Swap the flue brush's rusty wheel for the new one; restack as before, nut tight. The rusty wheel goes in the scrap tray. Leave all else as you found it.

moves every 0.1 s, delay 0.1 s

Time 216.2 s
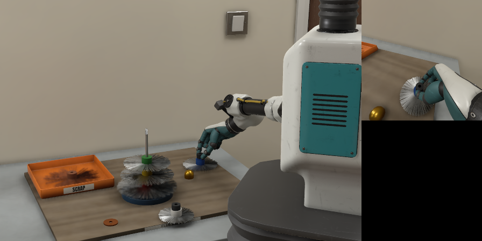C517 R521659688451585479459500591007t515532624i515565625m506544570r491540562l479539557e582594604

R486454491500499500500m500500497r500500497l500500498
R473454485500498500500m500500497l500500498
R462461480500497500500m500500497r499500497l500501498
R456469475499497500500
R455472470499497500500m500501497r500501498l500501498
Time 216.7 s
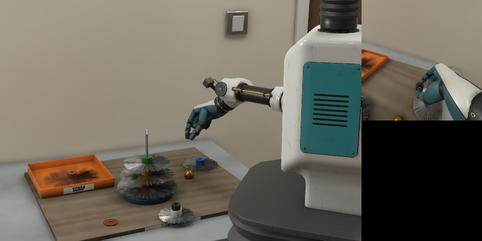C517 R510640683452585477457500590007t515532624i515565625m506544565r490540558l479540553e591592605

R459472465500496500500
R466472459500496501500
R473471454500496501500t501508498r499502499l500501499
R479472451500496500500
R482472449500496500500
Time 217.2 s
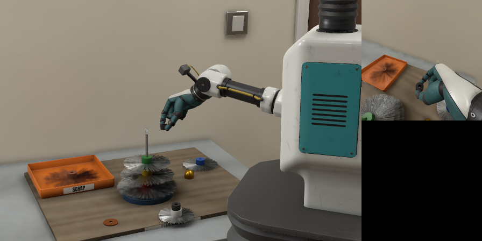C517 R492627664454585474451500587008t515532624i515565625m506545563r490541556l478541551e589595603

R484473448500496500500
R485474449499496500500
R485474450499496500500
R487477456500496500500
R489484465500497500500
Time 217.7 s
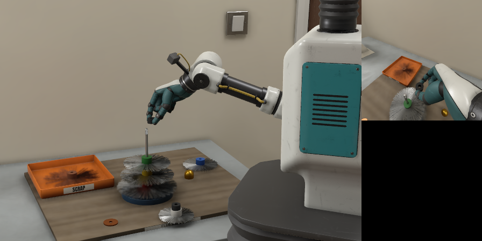C517 R484614638455585472446500584008t515532624i515565625m506545563r490542556l478542551e591598601

R493494476
R496504486
R499508494
hold
R500501499
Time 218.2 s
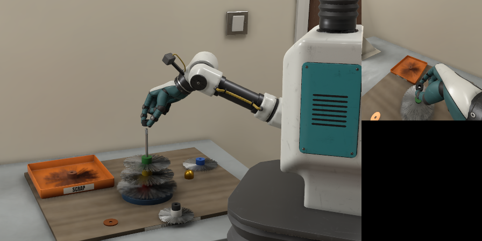C517 R481614630456585471445500583008t515532624i515565625m506545563r490542556l478542551e587603597

hold
hold
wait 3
R500499500
hold
hold
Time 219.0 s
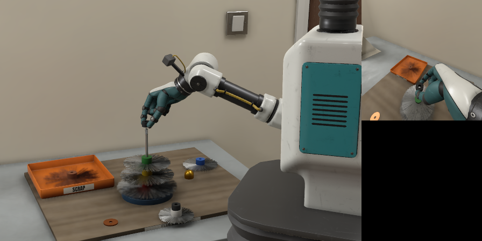C517 R481614630456585471444500583008t515532624i515565625m506545563r490542556l478542551e587604597

hold
R500499497
R501500496
R501502496
R501502498
R500503498
R500503499
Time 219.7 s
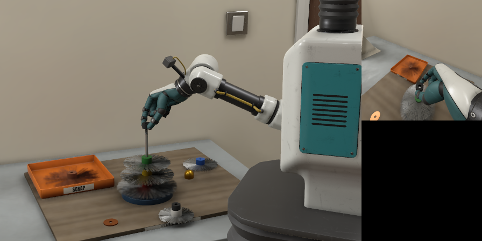C517 R481616630456585471444500583008t515532624i515565625m506545563r490542556l478542551e588604596

hold
hold
hold
R500508499
R500518499
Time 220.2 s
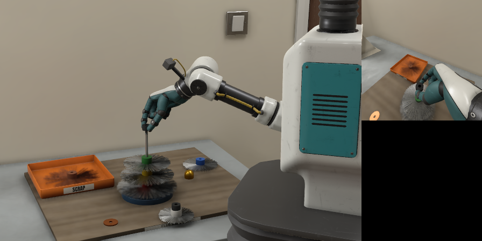C517 R481617630456585471444500583008t515532624i515565625m506545563r490542556l478542551e588605596

R500529498
R500534498
R500533499
R500527499
R500519499
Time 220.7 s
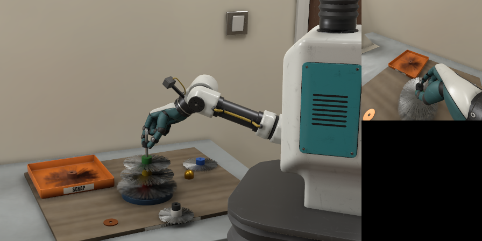C517 R481631630456585470444500583008t515532624i515565625m506545563r490542556l478542551e588611590

R501512499
hold
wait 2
Rt500506499i501494499r500501500
Rt500502500i500498500
R500497499t500499500i500501500r500499500
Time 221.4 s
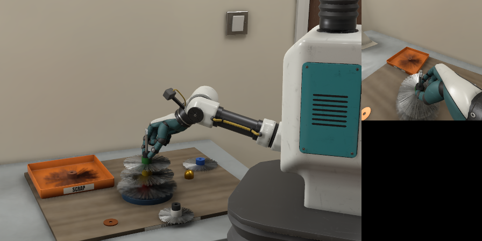C517 R481637630456585471444500583008t515532624i515565625m506545563r490542556l478542551e587613587

R500495499t500497500i500503500r500499500
R501488500t500495500i500505500
R505482502t500487500i500511500m500499505r500500503l500499504
R516481510i500508500m500498507r500499504l500499503
R527486518m500499507r500499507l501498506
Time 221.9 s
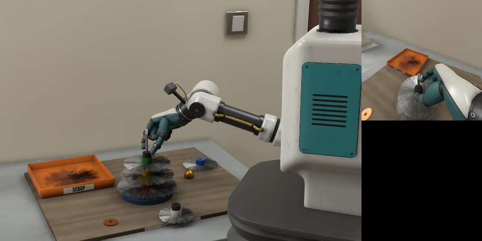C517 R483632631456585471444500583022t515522625i515574626m506544566r490541558l478541553e589611589

R534494528m500500506l500500503
R535503536500502500500r500500504l500500503
R532512541500504500500m500501503r500500502l500500502
R528518544500504500500r500500502
R526521544500504500500
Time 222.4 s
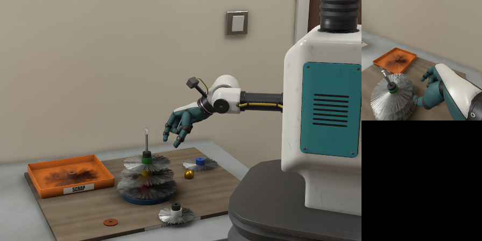C517 R499634648455585472447500585028t515517625i515576625m506544574r490540565l478540558e606591602

R525521544500505500500l501500501
R526521545501505500500
R526522544501505500500l501499501
R527522545501505500500
R526522544500505500500
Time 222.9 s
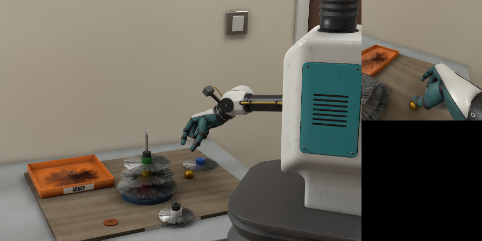C517 R512646671453585476454500589028t515517625i515577625m506544574r490540566l479539560e603590603

R523520539500504500500
R519519532501504500500
R512518519
R506515508501501499500
R502508500
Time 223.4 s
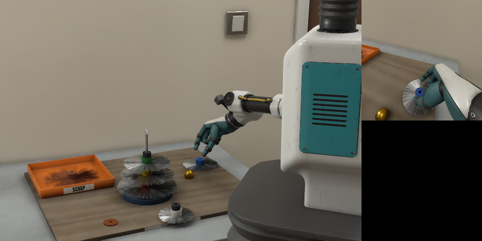C517 R521656688451584478459500591028t515517625i515577625m506544574r490540566l479539560e588594604

hold
hold
hold
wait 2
R501496497
hold
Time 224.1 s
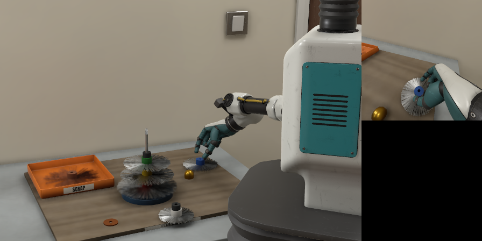C517 R521658688451585478459500591028t515517625i515577625m506544574r490540566l479539560e584594604

hold
hold
R501505497t500505500i500495500
R501512497
R500514497t500505500i500495500
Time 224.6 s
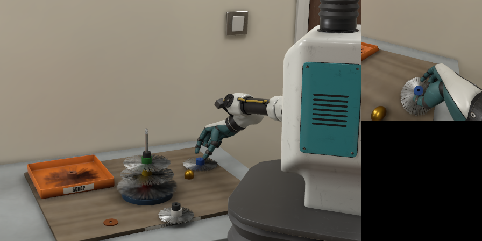C517 R522660688452585479459500591025t515519625i515574626m506544574r490540566l479539560e584594604

R499509497t500505500i500495500
R499504496t500504500i500495500
Rt500505500i500494500
Rt500505500i500494500
R501498497t499505500i500494500
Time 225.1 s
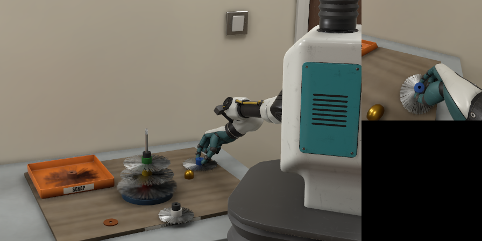C517 R521664688451585478459500591015t516525625i515567626m506544574r490540566l479539560e577594604

Rt499503499i500496499
Rt500508498i501492498m500500498r500500498l500501498
Rt500511497i501490497m500500497r500500497l500500497
Rm500500497r500500497l501500497
Rt500512497i502488497m500500497r500500497l501500497
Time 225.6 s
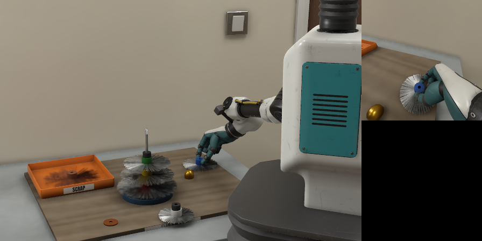C517 R521664688451585478459500591013t516527625i515565626m506544572r490540564l479539557e577593604

R500492497m500500497r500500497
R499480496m500500497r500500497l500500498
R493469494t500510498i501490497m500500497r500500497l500500498
R482465488500499500500t500507499i500493498m500500497l500501498
R470465483500498500500t500508498i500492498m500500497r500501498
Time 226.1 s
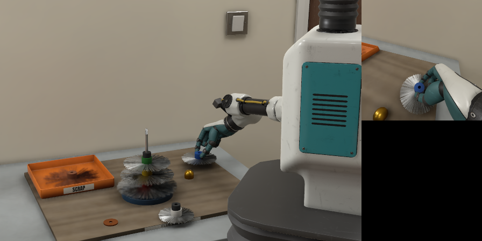C517 R519657687452585479459500591013t515527625i515565626m506544567r490540559l479539554e585595604

R461465480500497500500t501510498i501491498l500501499
R458464477500497500500t501511497i502490497m500500498l500501499
R459463474500497501500t501512497i502489497m500501498r499501499
R465462470500497501500i502488497l500501499
R470461465500497500500r500501498
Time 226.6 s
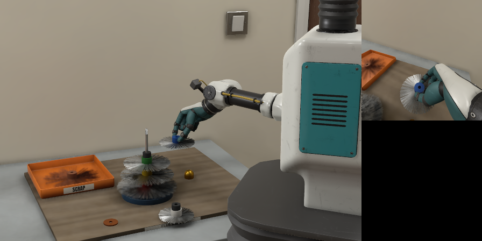C517 R500640676453585476455500589013t515527625i515565626m506545564r490541558l478541552e586596603

R476461460500496500500
R481461458500496500500
R484462456499496500500
R486462455499497500500
R487463455500497500500
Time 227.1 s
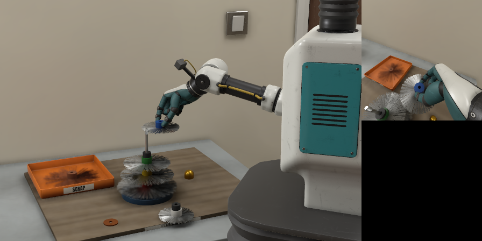C517 R489621656455585474450500586013t515527625i515565626m506545563r490542556l478542551e590595603

R487463454500496500500
R487466456500496500500
R487471459499497501500
R490484467499497500500
R493502475
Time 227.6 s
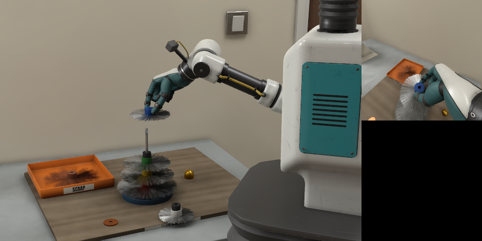C517 R483605635455585471446500584013t515527625i515565626m506545563r490542556l478542551e589596603

R496514485500499500500
R498518492
R499513497
R500506499
hold
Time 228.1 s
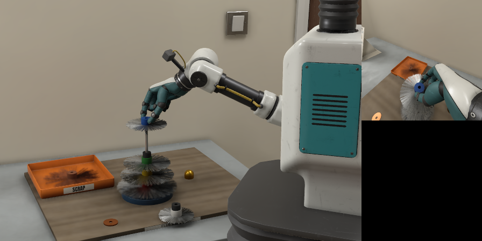C517 R481612630456585471444500583013t515527625i515565626m506545563r490542556l478542551e587602598

hold
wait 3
R499499499
hold
hold
R500498499
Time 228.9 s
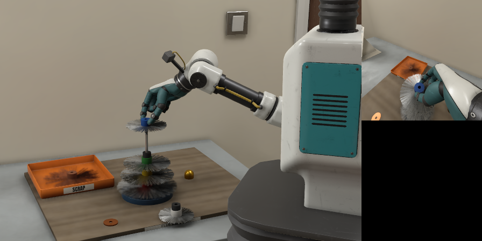C517 R481612630456585470444500583013t515527625i515565626m506545563r490542556l478542551e587603597

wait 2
R501499499
R501501498
R500502498
R500502498
R500502499
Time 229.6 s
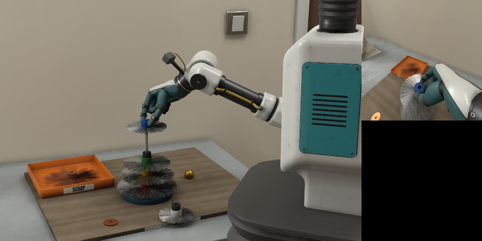C517 R481613630456585470444500583013t515527625i515565626m506545563r490542556l478542551e587603597

R500503499
hold
Rt502512498r499501500
hold
hold
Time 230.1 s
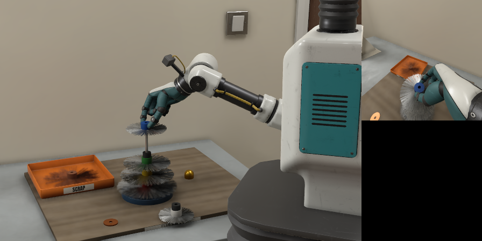C517 R481615630456585471444500583013t516527625i515565626m506545563r490542556l478542551e587604597

hold
R501510499
R500523499
R500533499
R500533499
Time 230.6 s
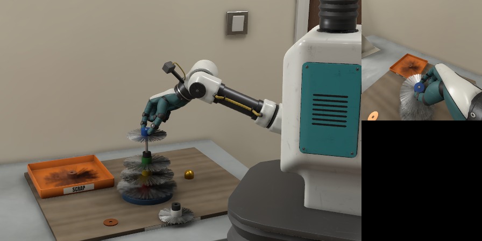C517 R481621630456585470444500583013t516527625i515565626m506545563r489543556l478542551e587606595

R501527499
R500517498
R500507498t501508498i501492498
Rt500506498i500494498m500499501r500500501l501500501
Rm500499503r500499502l501499502
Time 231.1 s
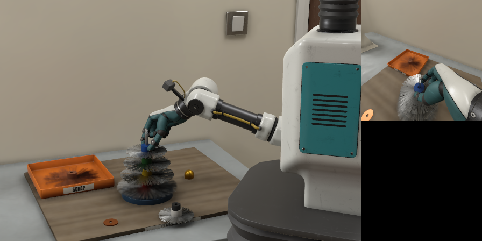C517 R481631630456585471444500583014t516527625i515565626m506545563r489543556l478542551e587611589

Rr500499503
Rm500500503l500499502
Rt500503500i500497500m500500501r500501500l500500501
Rt500500501i500499500m500500498r500501498l500501499
R500497499t500498500i500502500m500500498r500500498
R500497499t500496500i500504500
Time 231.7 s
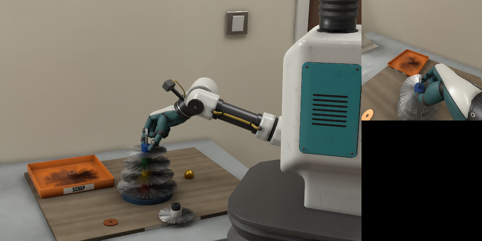C517 R481631630456585471444500583014t516526625i515566626m507544566r490542559l478541554e587611589

R501492500t500492499i500509500m500500502r500499502l500499501
R502485500t499494499m500498504r500500503l501498503
R509481504t499497499i500504499m500500506r500499504l500500503
R518483511m500500506r500500504l501499504
R526488513t500501500m500501505l501499504
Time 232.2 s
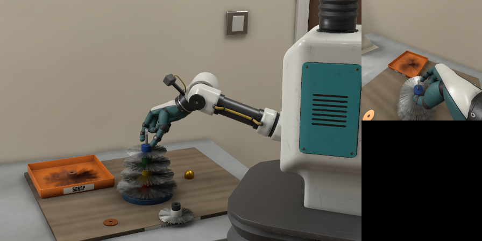C517 R482627631456585471444500583025t515518624i515575626m507543569r490541561l478540555e589608593

R527492507r500500502
R524498491r500500502
R518503473l500500501
R514508458500499500500r500499501
R512512451r500499501
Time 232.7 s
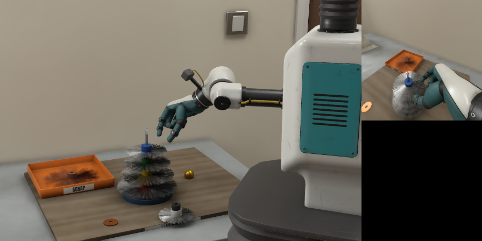C517 R494625630456585471445500583025t515519624i515575625m507544574r490541565l479539559e608588603

R511518450
R510525452
R509531456
R508537461
R507539466
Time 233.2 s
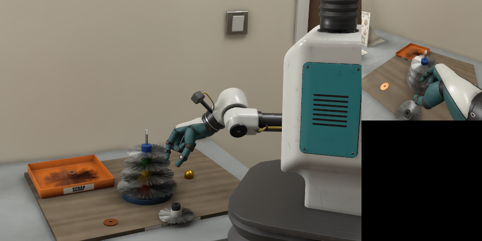C517 R500635607456585471444500583025t515519624i515575625m507544574r490540566l479539560e615603589

R505537472
R504532480
R502524489
R500514496
R499506499
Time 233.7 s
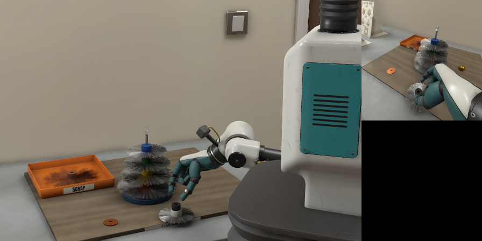C517 R503653595456585470444500583025t515519624i515575625m507544574r490540566l479539560e614621563

hold
hold
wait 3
R499499500
hold
hold
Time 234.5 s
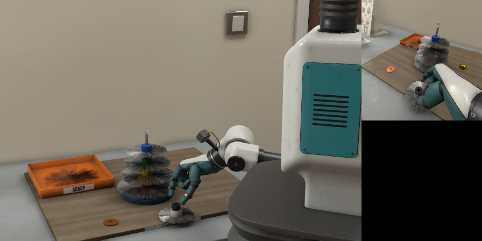C517 R503655595456585470444500583025t515519624i515575625m507544574r490540566l479539560e614622562

hold
R499506499t500505500i500496500
R498513499
R498515498
R498511498t500503500i500496500
R499505499t500503500
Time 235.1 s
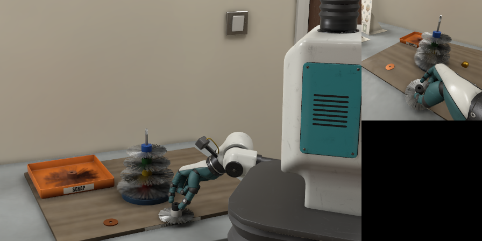C517 R502659595456585470444500583018t515524624i515571625m507544574r490540566l479539560e612623559

Rt500503500i500497500
Rt499504500i500496500
hold
Rt500504500i500496500
Rt500504500i500496500
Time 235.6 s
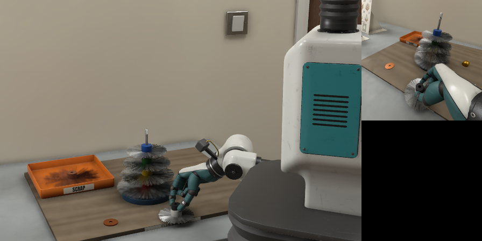C517 R502660595456585470444500583011t515529624i515566625m507544574r490540566l479539560e612624558

Rt500501500i500498500
Rt500503499i500497499
Rt501507498i501493498m500500497r500500497l501500497
R499493499t501508498
R499482500t500508498i501492498m500500497r500500497
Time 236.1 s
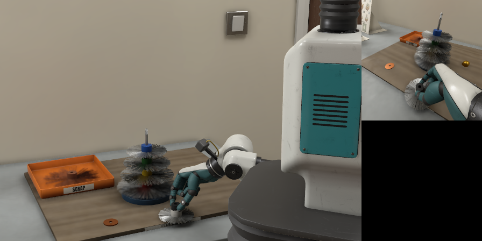C517 R502660595456585470444500583009t515530624i515564625m507544572r490540564l479539558e612624558

R496469505m500500497r500500497l501500497
R491459513m500500497
R486452521t501508498m500500497r500500497l500500498
R484451525m500500497r500501497l500500498
R483451527
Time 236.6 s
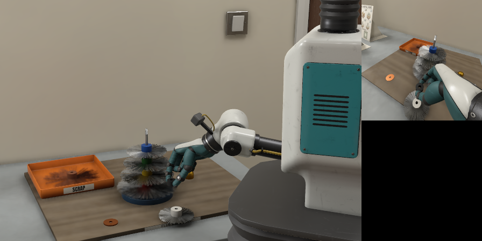C517 R499643601456585470444500583008t515531624i515564625m507544567r490540560l479539554e611618571

R482451526m500500497r500501498l500501498
R481451527
R481454529
R480458532m500501498r499501499l500501499
R479464534
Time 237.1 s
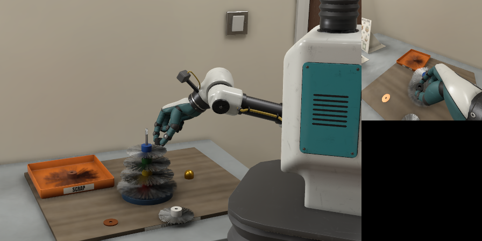C517 R490619616456585470444500583008t515531624i515564625m507544564r490541557l479540552e603602595

R478474533
R481486528r500501499l500501499
R487498519
R493507510
R498509503
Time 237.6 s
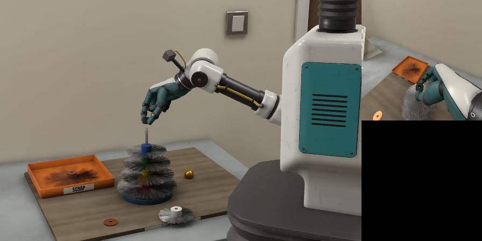C517 R481612630456585470444500583009t515531624i515564625m507545562r490543556l478542551e588602598

hold
R500500499
hold
hold
R501499498
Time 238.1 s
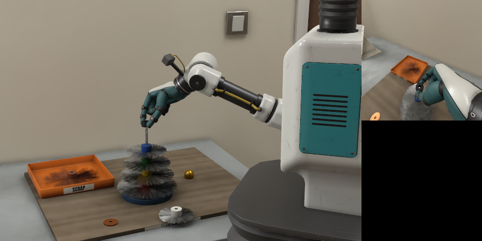C517 R481614630456585470444500583009t515531624i515564625m507545562r490543556l478542551e586604597

R502501497
R502502497
R501503498
R500503498
R500502499
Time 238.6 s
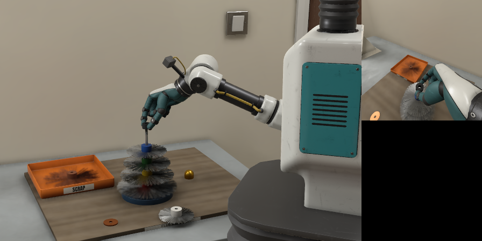C517 R481616630456585470444500583009t515531624i515564625m507545562r490543556l478542551e587604596

R500501499
hold
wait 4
R500497498
hold
hold
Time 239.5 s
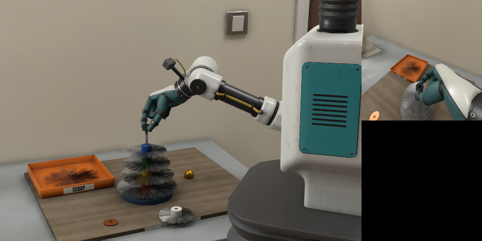C517 R481617630456585470444500583009t515531624i515564625m507545562r490543556l478542551e588605596

hold
R500507499
R500516499
R501522499
R501521498
R500517498
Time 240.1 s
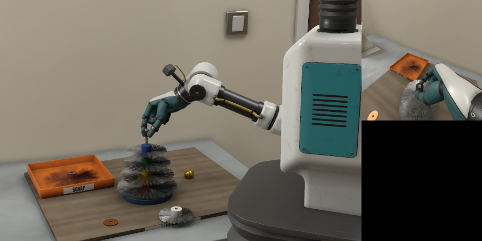C517 R481622630456585470444500583009t515531624i515564625m507545562r490543556l478542551e588607594

R500511499
R500505499
hold
hold
hold
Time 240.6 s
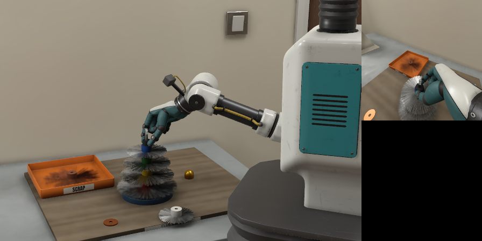C517 R481628630456585470444500583009t515531624i515564625m507545562r490543556l478542551e588610591

Rt500504499i501496499
R500497499t500501500i500499500
Rt500498500i500502500
R500495499t500496500i500504500
R500486498t500488500i500511500m500499503r500499502l500499501
R500475498m500499506r500497503l501497503
